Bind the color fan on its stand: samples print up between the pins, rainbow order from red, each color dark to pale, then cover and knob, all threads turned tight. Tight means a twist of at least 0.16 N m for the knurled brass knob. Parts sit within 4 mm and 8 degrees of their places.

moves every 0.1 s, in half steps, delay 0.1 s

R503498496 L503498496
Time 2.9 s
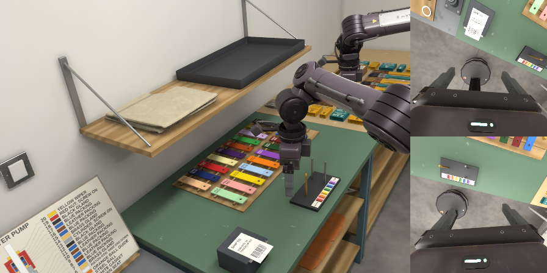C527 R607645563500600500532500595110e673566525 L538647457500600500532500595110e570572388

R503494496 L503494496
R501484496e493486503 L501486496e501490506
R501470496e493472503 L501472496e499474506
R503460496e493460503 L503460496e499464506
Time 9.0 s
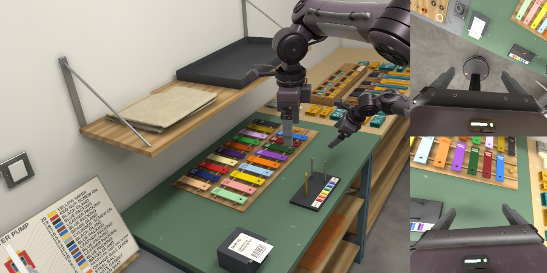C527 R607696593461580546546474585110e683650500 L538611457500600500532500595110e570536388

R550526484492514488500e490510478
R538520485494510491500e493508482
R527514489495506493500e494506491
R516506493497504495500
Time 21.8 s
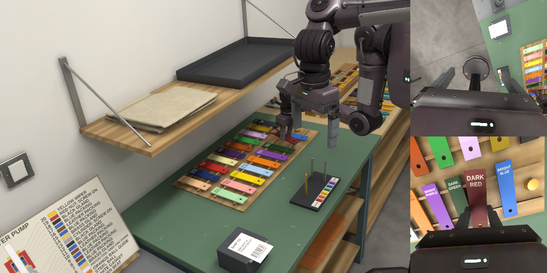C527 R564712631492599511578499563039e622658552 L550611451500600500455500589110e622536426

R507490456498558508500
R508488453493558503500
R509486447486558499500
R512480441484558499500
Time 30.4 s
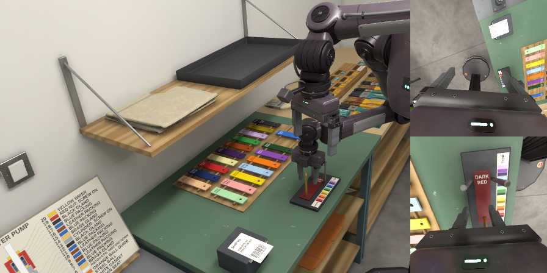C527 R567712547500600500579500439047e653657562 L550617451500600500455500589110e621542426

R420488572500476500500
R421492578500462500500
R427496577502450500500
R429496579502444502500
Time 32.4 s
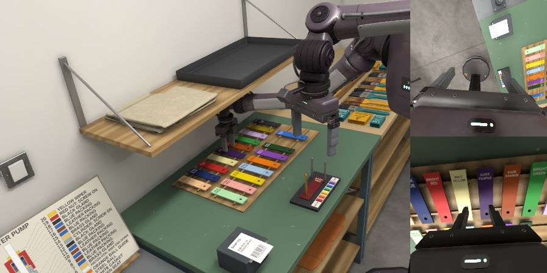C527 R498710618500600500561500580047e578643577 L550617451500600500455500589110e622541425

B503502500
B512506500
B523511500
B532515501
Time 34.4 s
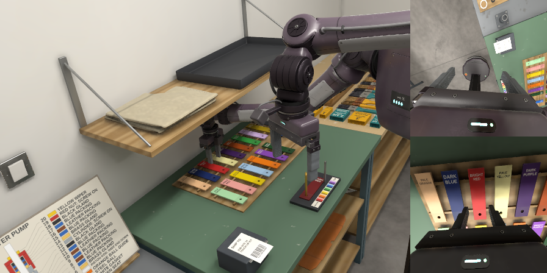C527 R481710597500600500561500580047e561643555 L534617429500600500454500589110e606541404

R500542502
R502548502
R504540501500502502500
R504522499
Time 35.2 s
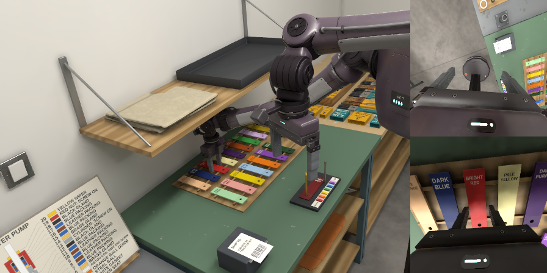C527 R481721597500600500561500579047e558639557 L534617429500600500454500589110e606541404

hold
hold
R507494497
hold
hold
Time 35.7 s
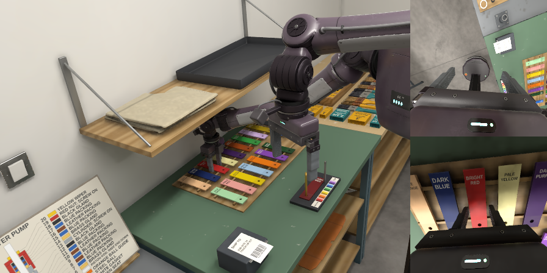C527 R481721597500600500561500579047e559639557 L534617429500600500454500589110e606541404

hold
hold
R503496496500500500460
R505496497500500500460
R504496499500500500460
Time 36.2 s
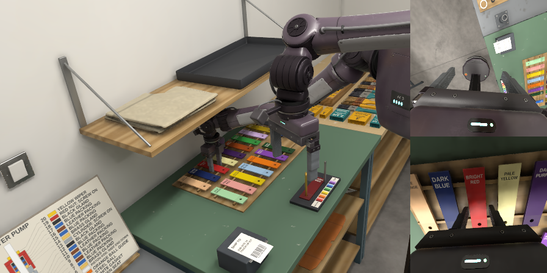C527 R481721597500600500561500579047e559639557 L534617429500600500454500589110e606541404

R504496499500500500460
R504496499500500500490
R505496497500500500490
R505484497500500500490
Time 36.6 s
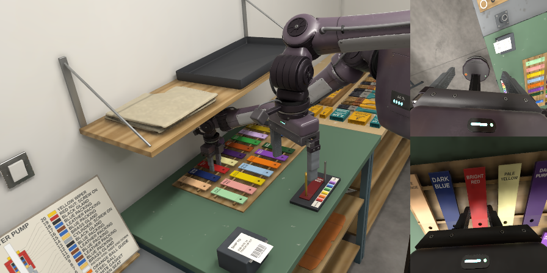C527 R481721597500600500561500579039e558639557 L534617429500600500454500589110e606541404

R505462497
R513452486500504500500
R524458472500512500500
R539468451500524500500
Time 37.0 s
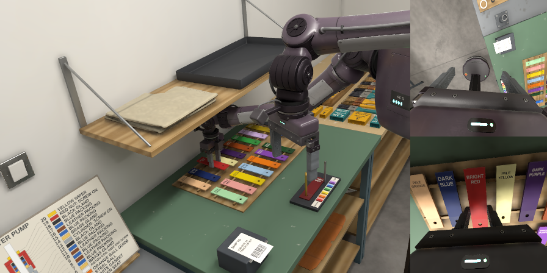C527 R482714596500600500562500578039e561643555 L534617429500600500454500589110e606541404

R553474429500536500500
R565476413500542500500
R568476408500546500500
R568476406500546498500
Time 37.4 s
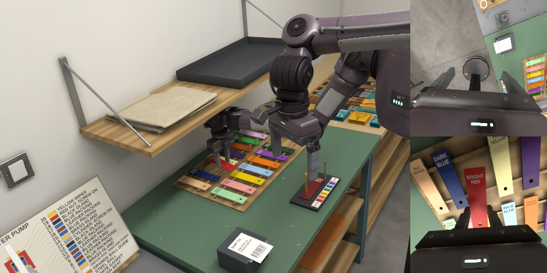C527 R492708582499600500579500561039e575655544 L534617429500600500454500589110e606541404

R570476406498546498500
R570478408498548500500
R570478408498548500500
R570476406500546500500
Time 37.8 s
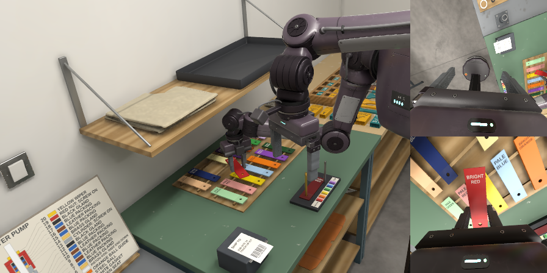C527 R507703562499600500596500529039e593662535 L534617429500600500454500589110e605541404

R568476406500546498500
R568478406498548498500
R570478406498548500500e558496518
R570478406500546500500e552492527
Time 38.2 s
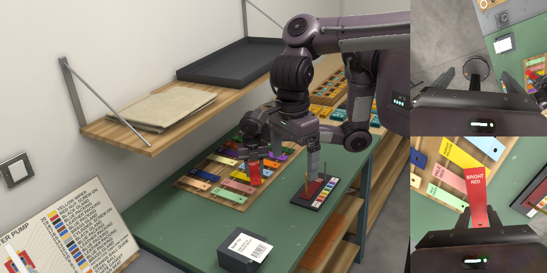C527 R521698542500600500600500494039e608663537 L534617429500600500454500589110e605542404

R570476406500546500500
R570478408498546500500
R567478412498546500500
R559482422500540498500
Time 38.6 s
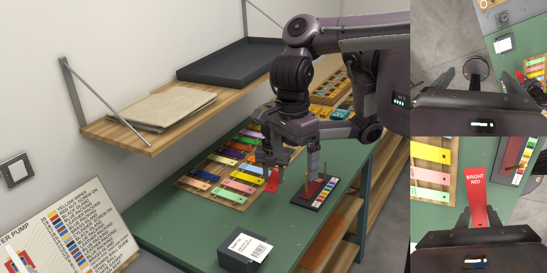C527 R536693521499600500592501460039e619661545 L534617429500600500454500589110e605541404

R544486442500530498500
R528492463500518500500
R513496484500508500500
hold
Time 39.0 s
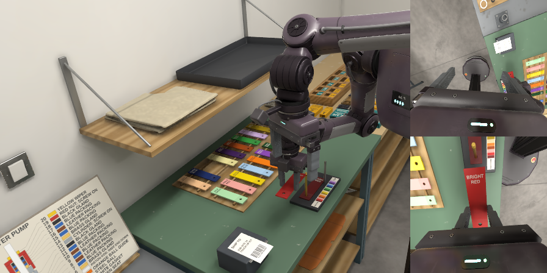C527 R545690508500600500580500440039e618659553 L534617429500600500454500589110e605542404

R502500498
R502500498
B497498500
B487494500
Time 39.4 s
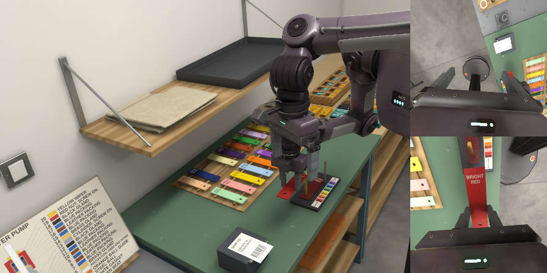C527 R545690508500600500579500439039e617659553 L534617429500600500454500589110e605542404

B474487500
B462481500
R510496512498500502500 B454476500
R506498509 B449474500
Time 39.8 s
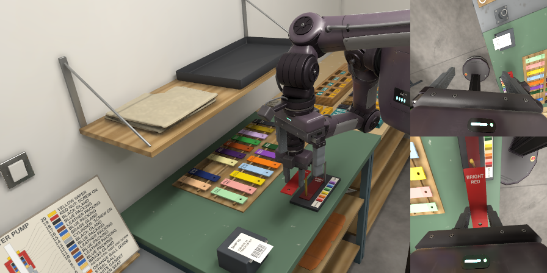C527 R551690516500600501579500439039e625659563 L540617437501600501454500589110e612541413

B448474500
B452476500
B461480500
B472486500
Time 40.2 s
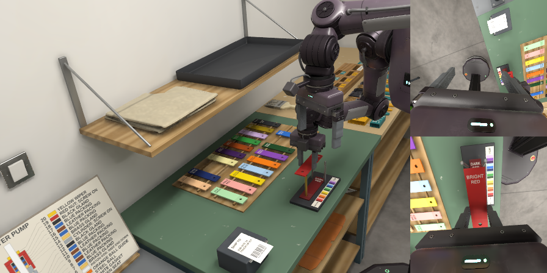C527 R567690538500600499579500439039e639659583 L556616460500600500454500589110e627541434

B484493500
hold
hold
hold
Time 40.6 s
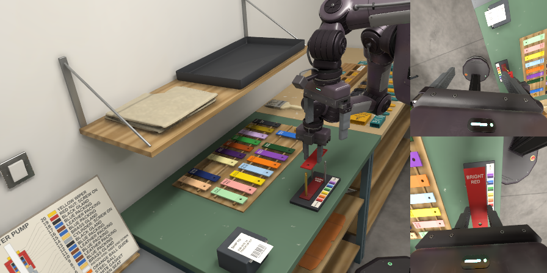C527 R573690545500600500579500439039e644659590 L561617467500600500454500589110e632542441

hold
hold
hold
hold
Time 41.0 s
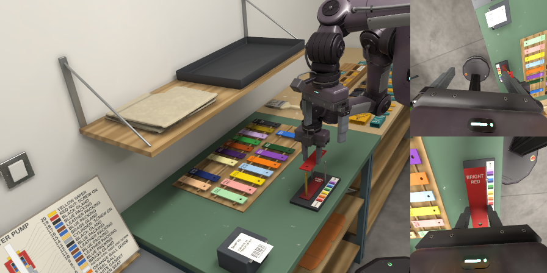C527 R572690544500600500579500439039e644659590 L560617465501600500454500589110e632541441

hold
hold
hold
R499506496
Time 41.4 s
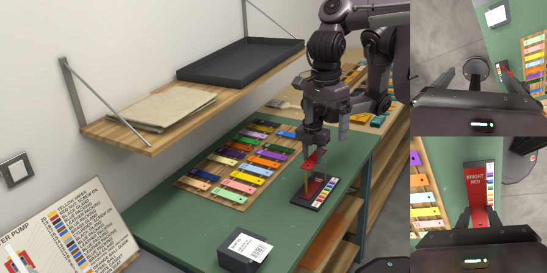C527 R572690544500600500579500439039e644659590 L560617466500600500454500589110e632542441

R497512493
R498514491
R496512491 L504498499
R497508493
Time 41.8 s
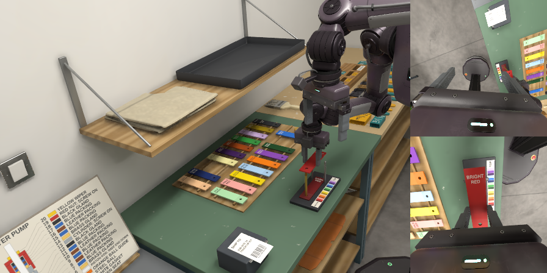C527 R571692543500600500579500439039e644659589 L561617466500600500454500589110e632541441

hold
hold
hold
hold
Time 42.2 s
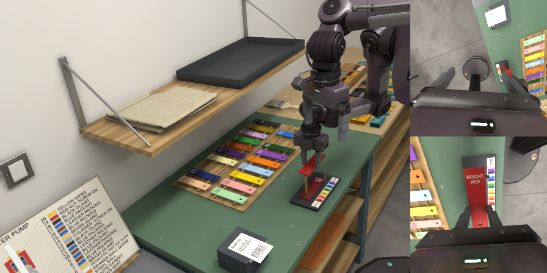C527 R570693542500600500579500439039e644660588 L560617466500600500454500589110e632541441

hold
R502498500
R502500502
hold
hold
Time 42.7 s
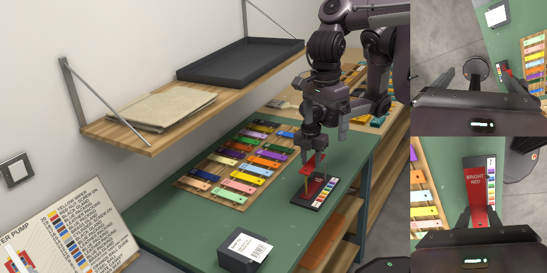C527 R570694543500600500579500439039e644660588 L560617466500600500454500589110e632541441

hold
hold
R504500499
R506500499
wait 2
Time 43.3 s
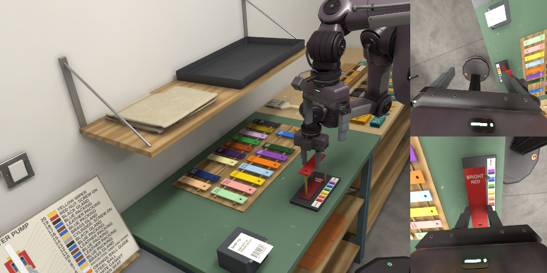C527 R571694543500600500579500439039e644660588 L560617466500600500454500589110e632541441

R502500500
R502502500
R502506498
R502510498
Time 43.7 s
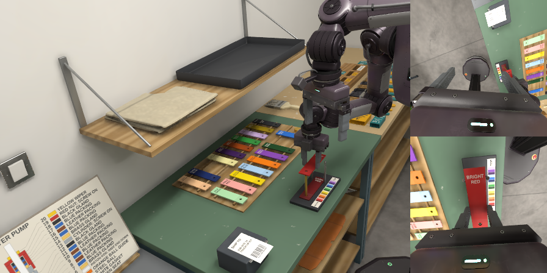C527 R571694543500600500579500439039e644660588 L560617466500600500454500589110e632541441

R502510500
R504510501
R504510499
R502510498
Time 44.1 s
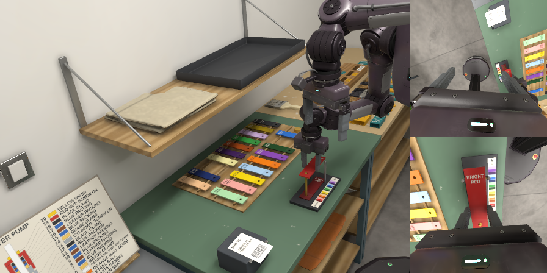C527 R571697543500600500579500439039e646660587 L560617466500600500454500589110e632541441

R502508500
R502506500
hold
R504500499
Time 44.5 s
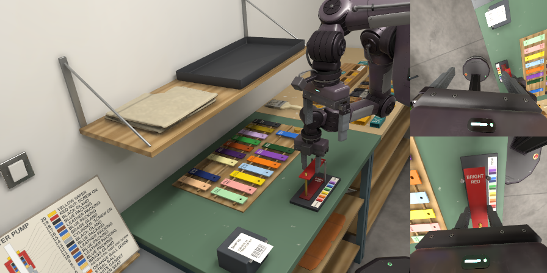C527 R571699543500600500579500439039e646660586 L560617466500600500454500589110e632541441

hold
hold
R502514500
R502538500
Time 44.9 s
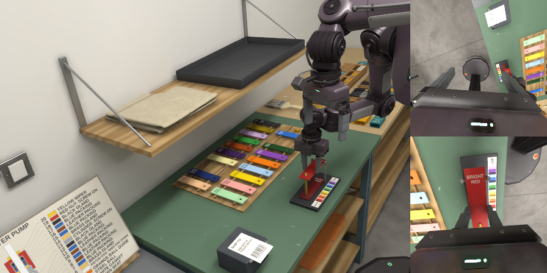C527 R571699543500600500579500439039e646660587 L560617466500600500454500589110e632541441

R502562498
R504576499
R504572499
R504556499
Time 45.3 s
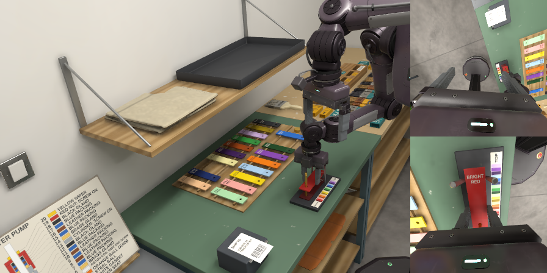C527 R571714543500600500579500439039e650660581 L560617466500600500454500589110e632541441

R502532500
R502512500
hold
hold
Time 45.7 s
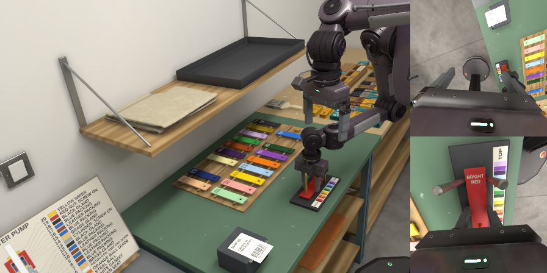C527 R571720543500600500579500439039e652661577 L561617466500600500454500589110e632541441

R502498500500500500510
R502498500500500500508
hold
hold
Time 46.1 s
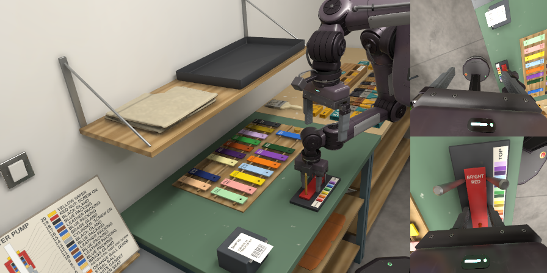C527 R571720543501600500579500439049e652661577 L560617466500600500454500589110e632541441

hold
R502484498
R502462500
R490456510
